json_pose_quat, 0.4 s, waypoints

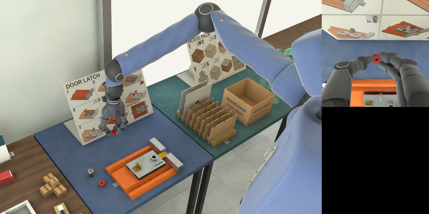R 861 -150 69, 4 -1 -100, -38 -92 -1, 16, tips 0 -19 176, 15 20 177, -15 19 178. Base. Camera 73 862 1283, 37 -68 -64, -85 -52 7
{"arm": {"position": [0.861, -0.150, 0.069], "rotation": [0.001, 0.981, -0.195, 0.020], "gripper": 0.016, "thumb": [0.000, -0.019, 0.176], "index": [0.015, 0.020, 0.177], "middle": [-0.015, 0.019, 0.178]}, "base": [0.000, 0.000, 0.000]}

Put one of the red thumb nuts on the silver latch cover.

{"arm": {"position": [0.821, -0.142, 0.105], "rotation": [-0.012, 0.993, -0.018, 0.114], "gripper": 0.002, "thumb": [0.000, -0.012, 0.174], "index": [0.015, 0.016, 0.176], "middle": [-0.015, 0.013, 0.176]}}
